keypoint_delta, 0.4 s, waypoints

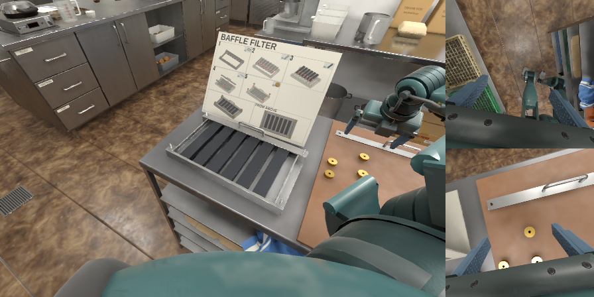R 430 393 426, 17 94 30, 86 0 -51, 110. L -394 253 47, -1 100 0, 87 1 50, 110. Base. Head -30 46. Camera 492, 0 72 69, 100 0 0

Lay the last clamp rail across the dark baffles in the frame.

R652517520498501498500501500 L500500500 B500500500
